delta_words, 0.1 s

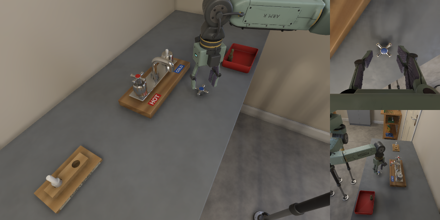R 125 424 481, 0 100 0, 96 0 28, 64. Base. Camera 1243, -3 77 64, 100 3 0

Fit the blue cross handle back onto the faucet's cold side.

R down 6 away 1 close 8
